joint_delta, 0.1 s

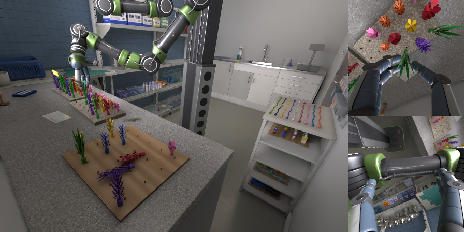R joints 0 79 129 0 111 0, 258 -223 1550, 0 0 -100, 100 0 0, 126, tips 0 -75 146, 12 74 147, -12 74 147. L joints -17 30 87 -41 -109 -107, 627 125 1071, 1 -3 -100, 30 96 -3, 20, tips 0 20 145, 12 -18 147, -12 -16 147. Torso joints 745. Base. Camera 558 1020 1324, -40 -80 -45, -91 41 6

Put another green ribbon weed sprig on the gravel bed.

L501492490504513511485t500495498i500505498m500504498 B500500500
